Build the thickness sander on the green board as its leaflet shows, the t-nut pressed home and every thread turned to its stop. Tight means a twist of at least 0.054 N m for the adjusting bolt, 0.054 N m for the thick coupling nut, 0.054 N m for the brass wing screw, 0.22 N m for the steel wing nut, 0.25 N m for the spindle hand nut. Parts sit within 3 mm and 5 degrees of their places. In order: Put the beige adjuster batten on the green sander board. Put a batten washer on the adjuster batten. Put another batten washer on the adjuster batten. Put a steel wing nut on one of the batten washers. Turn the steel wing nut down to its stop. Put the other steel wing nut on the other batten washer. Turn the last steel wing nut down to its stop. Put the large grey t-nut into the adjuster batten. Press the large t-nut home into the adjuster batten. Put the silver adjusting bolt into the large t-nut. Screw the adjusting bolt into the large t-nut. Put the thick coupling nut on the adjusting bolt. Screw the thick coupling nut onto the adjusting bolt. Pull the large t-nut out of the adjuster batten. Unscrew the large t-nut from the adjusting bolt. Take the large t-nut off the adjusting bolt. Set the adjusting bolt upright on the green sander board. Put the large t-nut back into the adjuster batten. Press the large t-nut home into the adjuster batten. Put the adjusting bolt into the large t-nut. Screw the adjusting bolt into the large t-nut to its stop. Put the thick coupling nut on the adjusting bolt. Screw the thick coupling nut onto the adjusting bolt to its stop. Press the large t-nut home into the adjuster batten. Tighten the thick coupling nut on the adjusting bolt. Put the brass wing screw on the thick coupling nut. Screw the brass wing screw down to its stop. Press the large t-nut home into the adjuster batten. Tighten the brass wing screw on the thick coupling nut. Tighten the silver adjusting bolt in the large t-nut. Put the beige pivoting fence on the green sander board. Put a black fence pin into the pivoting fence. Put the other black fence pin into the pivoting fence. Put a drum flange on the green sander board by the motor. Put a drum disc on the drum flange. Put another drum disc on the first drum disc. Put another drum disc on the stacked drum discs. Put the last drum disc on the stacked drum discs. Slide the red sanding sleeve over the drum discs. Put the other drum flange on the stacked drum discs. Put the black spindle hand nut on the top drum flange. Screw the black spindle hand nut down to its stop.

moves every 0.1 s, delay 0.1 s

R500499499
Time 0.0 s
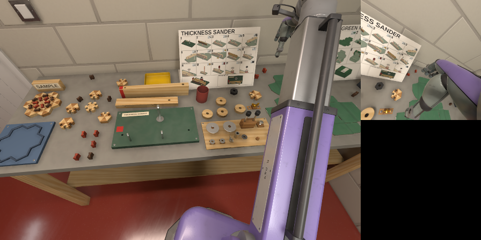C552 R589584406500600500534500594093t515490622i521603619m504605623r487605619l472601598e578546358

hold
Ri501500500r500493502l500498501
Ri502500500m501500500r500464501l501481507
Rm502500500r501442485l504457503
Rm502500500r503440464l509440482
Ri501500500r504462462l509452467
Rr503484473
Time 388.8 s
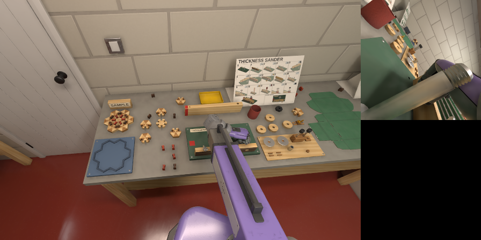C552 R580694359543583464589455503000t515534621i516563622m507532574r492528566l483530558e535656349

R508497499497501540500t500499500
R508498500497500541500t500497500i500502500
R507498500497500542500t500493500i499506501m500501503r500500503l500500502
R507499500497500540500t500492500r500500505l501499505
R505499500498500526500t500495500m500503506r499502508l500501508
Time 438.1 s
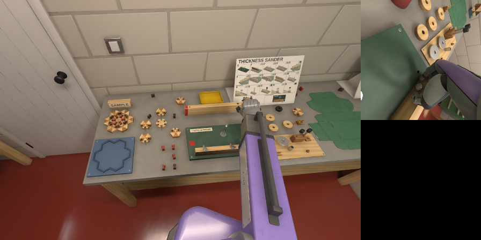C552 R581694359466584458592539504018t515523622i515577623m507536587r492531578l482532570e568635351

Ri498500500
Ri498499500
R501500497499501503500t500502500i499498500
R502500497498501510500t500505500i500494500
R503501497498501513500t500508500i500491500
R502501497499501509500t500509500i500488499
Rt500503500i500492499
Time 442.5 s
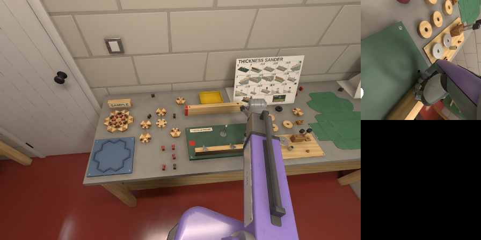C552 R582694359456578457587550502004t515532622i516566622m507536587r491530577l482532570e574635353

R496500497502500477500i499504500
R493499497503500461500t501506498i500500499m500499498r500500498l501500499
R492499497504500453500t501511496i500495499m500498496r500499496l501499496
R492500497504500452500t501513495i500492498m500498496r500499496l502499496
R493501497504499451500i500493499m500498496r500499496l502499496
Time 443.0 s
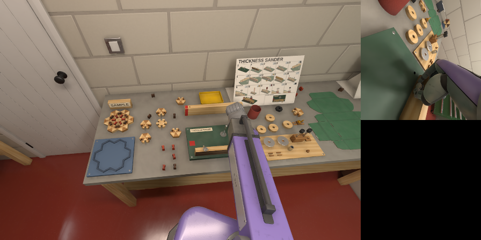C552 R581694359501592460600501503000t516534621i517563622m507535584r492530576l482532568e555639350

R494501498504499457500m500498496r500499496l502500496
R497501498503500474500m500498496r500499496l501499496
Ri501493498m500499496r500499496l501499496
Rm500499496r500499496l501499496
Rm500499496r500499496
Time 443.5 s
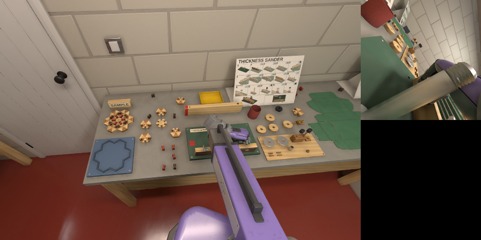C552 R580695358543583464589454502000t515535621i516563622m507532578r492529571l484530561e535656348

R501499499t501510497i500494499
Rt500504499i500498500m501500500r500500499l500500501
R502499499499500501500t500499500i500501500m500501502r500501502l500500502
R503499498498500513500
R506498499497500528500i500501500
R508497499497501539500t500499500i500501500
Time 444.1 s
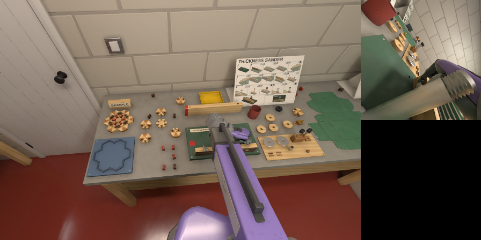C552 R581695358534586462593464503000t516533621i517564622m507532577r492529570l483530561e537654349

R508497499497501542500t499498500i499503501
R507498499497501543500t499493500i499509501m500501503r500500501l500500502
R507499499497500541500t499488500i498514501m500502506r500501503l499501504
R506499499498500530500i498517500m500503507r499502505l499501505
R504499498500500514500t500495500i497516499m499502506l500500504
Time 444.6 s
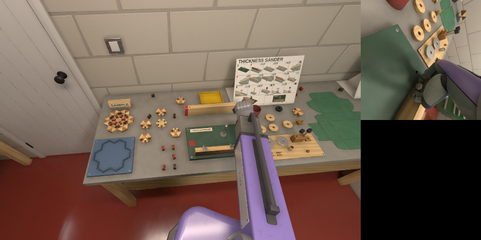C552 R581694359472586457595532502013t515524621i517570623m507534581r492530573l483530563e562637351

Ri497514498m499502504r500501504l500502506
Rt500500501i497511498l500501503
Ri497509498l500501502
Rl500501502
Rt500501500i497507498
